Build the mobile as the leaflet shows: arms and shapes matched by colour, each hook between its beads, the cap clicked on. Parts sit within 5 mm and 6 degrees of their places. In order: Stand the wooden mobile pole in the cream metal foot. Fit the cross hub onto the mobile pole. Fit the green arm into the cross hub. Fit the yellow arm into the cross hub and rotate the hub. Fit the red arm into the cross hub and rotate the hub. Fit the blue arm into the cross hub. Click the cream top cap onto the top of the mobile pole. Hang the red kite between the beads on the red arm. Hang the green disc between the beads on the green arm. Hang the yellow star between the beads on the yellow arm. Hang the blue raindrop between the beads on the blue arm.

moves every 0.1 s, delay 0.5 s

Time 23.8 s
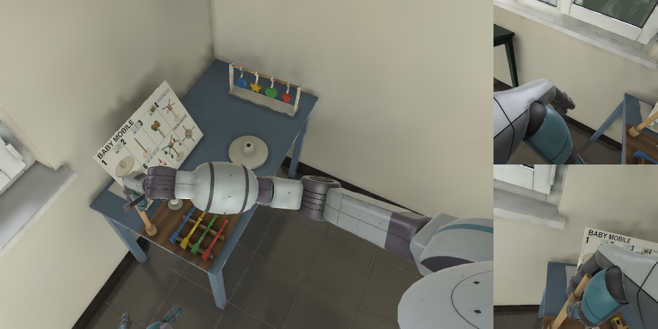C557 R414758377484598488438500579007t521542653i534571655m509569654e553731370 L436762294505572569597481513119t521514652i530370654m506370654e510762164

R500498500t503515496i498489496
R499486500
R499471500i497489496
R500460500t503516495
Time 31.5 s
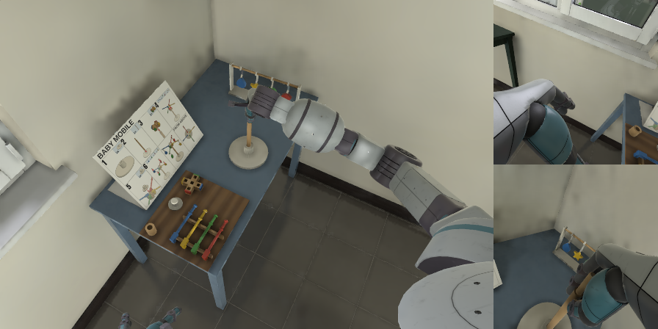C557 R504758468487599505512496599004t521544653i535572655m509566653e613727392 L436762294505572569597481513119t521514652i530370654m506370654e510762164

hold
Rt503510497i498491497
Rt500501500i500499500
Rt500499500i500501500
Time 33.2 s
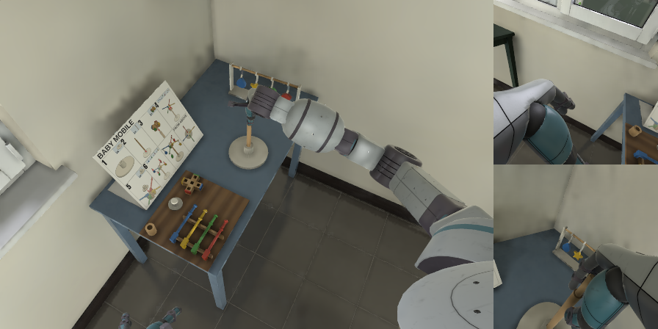C557 R504758468487599505512496599033t521531653i534584655m509584654e613727392 L436762294505572569597481513119t521514652i530370654m506370654e510762164

R500470500t500493500i500507500m500507500
R500456500t500490500i500510500m500510500
R498452499t500489500i500511500m500511500
R491453497500498501500t500490500i500509500m500509500e489483511 L500500500
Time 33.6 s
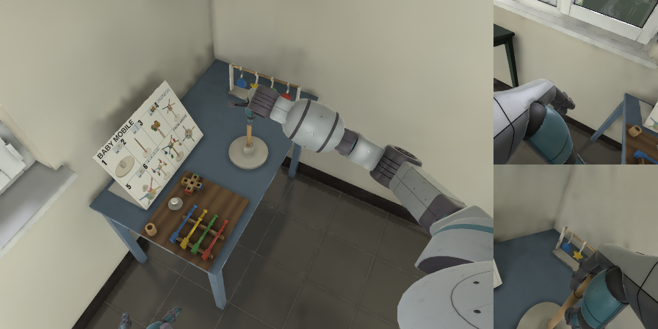C557 R504758468487599505512496599030t521533653i534584655m509584654e613727392 L436762294505572569597481513119t521514652i530370654m506370654e510762164

R481463492501496502500e487487508
R471489485504495504500e488501499
R463514479508494506500
R463531476512493506500
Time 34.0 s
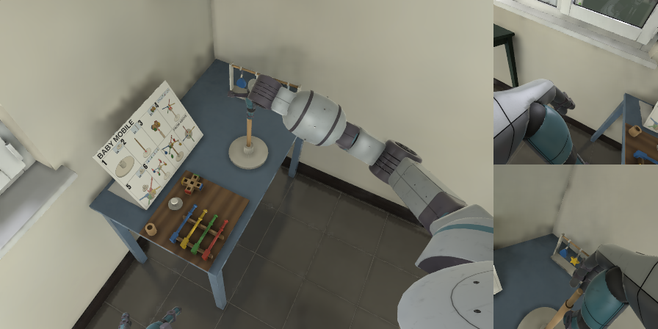C557 R504741468487599506512496599050t521523653i534594655m509594654e611722395 L436762294505572569597481513119t521514652i530370654m506370654e510762164

R466536475514494507500
R470540475514494506500
R471542474512493503500e500523483
R472543476508492501500e497517486
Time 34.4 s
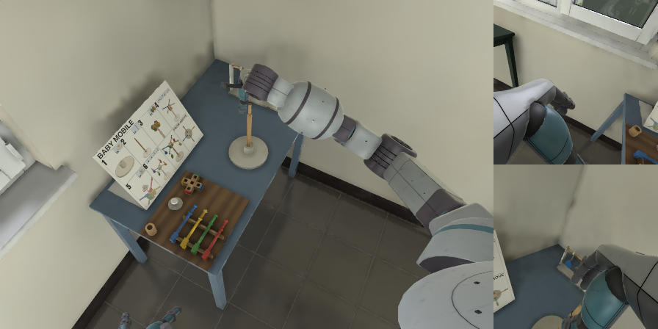C557 R493735463481598511505490599062t521517653i534599655m509599654e607722395 L436762294505572569597481513119t521514652i530370654m506370654e510762164

R473543477503491500500e493513488
R474542478496490499500e491510491
R475541480490488498500e488506494
R476538482487488499500e488504496
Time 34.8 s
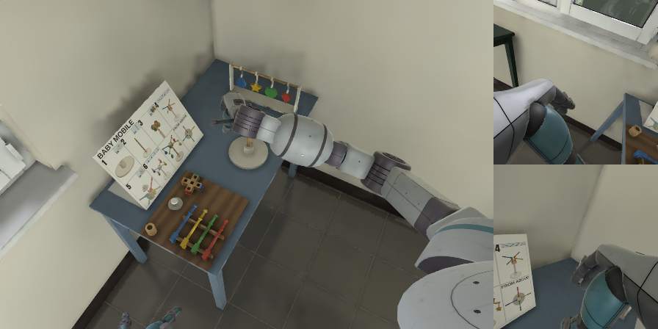C557 R479750453473593526497472596062t521517653i534599655m509599654e606733388 L437762294505572569597481513119t521514652i530370654m506370654e510762164

R478535484485489500500e488502497
R478538482485489501500e487503495
R477539482487489502500e485503494
R478539483490491502500
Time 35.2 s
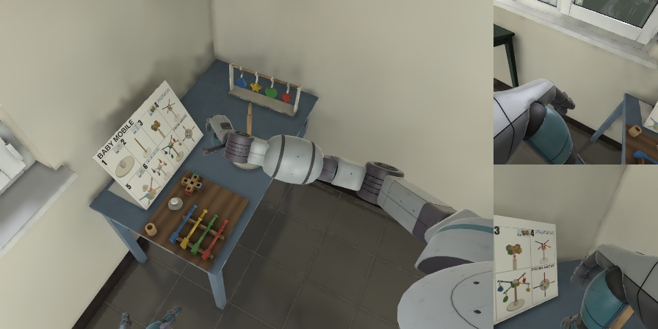C557 R467768443471594519482476595062t521517653i534599655m509599654e602737384 L436762294505572569597481513119t521514652i530370654m506370654e510762164

R482536485493493502500
R488529490496495502500
R494521495
R498512498499499501500
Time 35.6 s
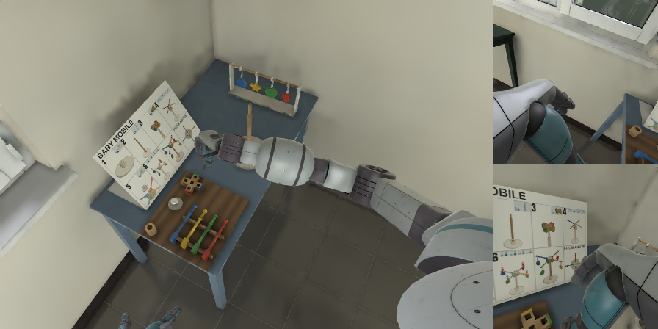C557 R457784435470595495466494594062t521517653i534599655m509599654e595738382 L436762294505572569597481513119t521514652i530370654m506370654e510762164

hold
R501500500
hold
R499502499
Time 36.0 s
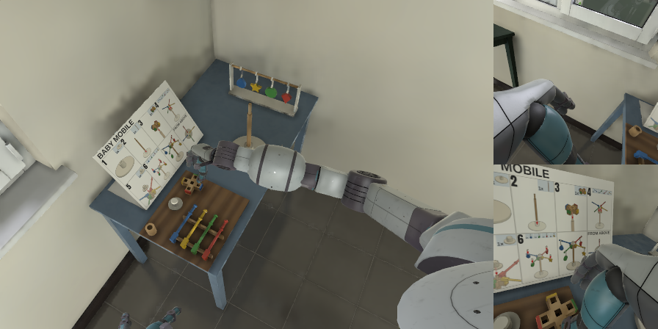C557 R451796430470594486459500591062t521517653i534599655m509599654e591740379 L436762294505572569597481513119t521514652i530370654m506370654e510762164

R493508496
R489517492
R490521492501501500500
R494521495
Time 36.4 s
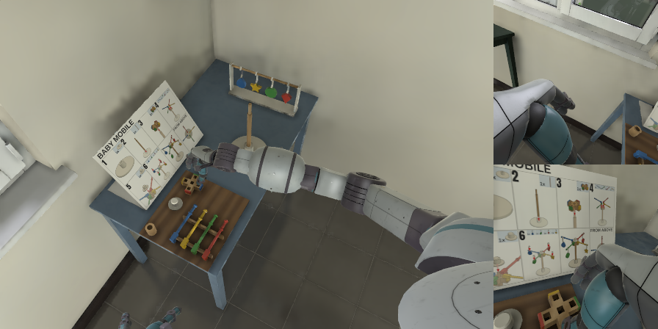C557 R451797429469594486459500591062t521517653i534599655m509599654e591741378 L436762294505572569597481513119t521514652i530370654m506370654e510762164

R498518498
R500515500e498501498
R500509500500500501500
hold
